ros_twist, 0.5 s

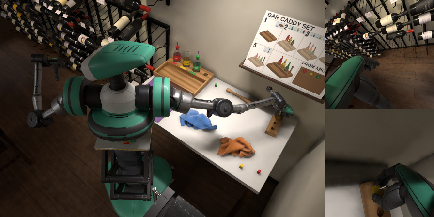R 191 -912 55, 2 3 -100, 28 -96 -2, 19, tips 16 31 124, 25 64 125, 6 65 125, -10 41 58, -22 41 52. L 384 455 203, 0 0 -100, -100 0 0, 96, tips 15 12 123, 21 -106 124, 4 -106 125, -13 -107 122, -28 -104 102. Base. Camera -704 -238 1169, 64 3 -77, 3 -100 -1

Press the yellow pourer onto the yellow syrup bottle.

right_twist: {linear: {x: -0.002, y: -0.001, z: 0.046}, angular: {x: 0.00, y: 0.00, z: 0.00}}
right_gripper: {position: 0.004}
right_thumb: {thumb_x: 0.000, thumb_y: 0.000, thumb_z: 0.000}
right_index: {index_x: 0.000, index_y: 0.000, index_z: 0.000}
right_middle: {middle_x: 0.000, middle_y: 0.000, middle_z: 0.000}
right_ring: {ring_x: 0.000, ring_y: 0.001, ring_z: -0.002}
right_little: {little_x: 0.000, little_y: 0.000, little_z: 0.000}
left_twist: {linear: {x: 0.000, y: 0.000, z: 0.000}, angular: {x: 0.00, y: 0.00, z: 0.00}}
left_gripper: {position: 0.096}
left_thumb: {thumb_x: 0.000, thumb_y: 0.000, thumb_z: 0.000}
left_index: {index_x: 0.000, index_y: 0.000, index_z: 0.000}
left_middle: {middle_x: 0.000, middle_y: 0.000, middle_z: 0.000}
left_ring: {ring_x: 0.000, ring_y: 0.000, ring_z: 0.000}
left_little: {little_x: 0.000, little_y: 0.000, little_z: 0.000}
cmd_vel: {linear: {x: 0.000, y: 0.000}, angular: {z: 0.000}}
